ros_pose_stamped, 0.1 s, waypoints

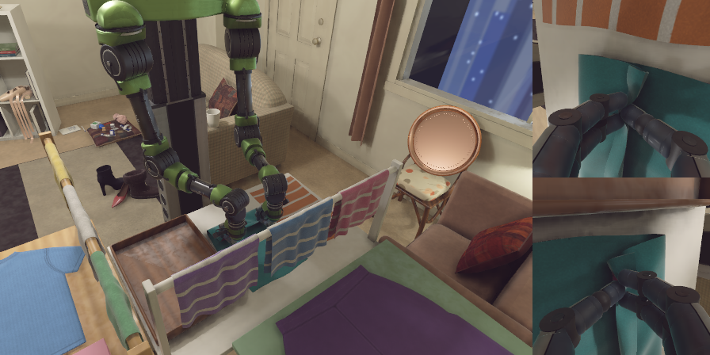R 414 -73 40, -58 0 -82, -82 0 58, 0, tips 0 -5 145, 12 5 147, -12 3 146. L 413 100 40, -57 0 -82, 82 0 -57, 0, tips 0 8 145, 12 -3 147, -12 -3 147. Base. Camera 1213 -531 1004, -63 50 -59, 60 80 5
right_pose: {position: {x: 0.4142, y: -0.0726, z: 0.0403}, orientation: {x: 0.675, y: -0.673, z: -0.215, w: 0.213}}
right_gripper: {position: 0.0000}
right_thumb: {thumb_x: 0.0000, thumb_y: -0.0050, thumb_z: 0.1451}
right_index: {index_x: 0.0115, index_y: 0.0055, index_z: 0.1468}
right_middle: {middle_x: -0.0115, middle_y: 0.0028, middle_z: 0.1461}
left_pose: {position: {x: 0.4133, y: 0.0995, z: 0.0402}, orientation: {x: -0.674, y: -0.676, z: 0.210, w: 0.213}}
left_gripper: {position: 0.0000}
left_thumb: {thumb_x: 0.0000, thumb_y: 0.0081, thumb_z: 0.1452}
left_index: {index_x: 0.0115, index_y: -0.0026, index_z: 0.1473}
left_middle: {middle_x: -0.0115, middle_y: -0.0031, middle_z: 0.1468}
base: {forward: 0.0000, left: 0.0000, turn_left: 0.000}

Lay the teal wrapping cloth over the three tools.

right_pose: {position: {x: 0.4141, y: -0.0722, z: 0.0414}, orientation: {x: 0.675, y: -0.673, z: -0.214, w: 0.213}}
right_gripper: {position: 0.0008}
right_thumb: {thumb_x: 0.0000, thumb_y: 0.0162, thumb_z: 0.1330}
right_index: {index_x: 0.0115, index_y: -0.0121, index_z: 0.1382}
right_middle: {middle_x: -0.0115, middle_y: -0.0121, middle_z: 0.1385}
left_pose: {position: {x: 0.4131, y: 0.1005, z: 0.0396}, orientation: {x: -0.673, y: -0.676, z: 0.210, w: 0.213}}
left_gripper: {position: 0.0005}
left_thumb: {thumb_x: 0.0000, thumb_y: -0.0138, thumb_z: 0.1334}
left_index: {index_x: 0.0115, index_y: 0.0158, index_z: 0.1378}
left_middle: {middle_x: -0.0115, middle_y: 0.0138, middle_z: 0.1378}
base: {forward: 0.0000, left: 0.0001, turn_left: 0.000}
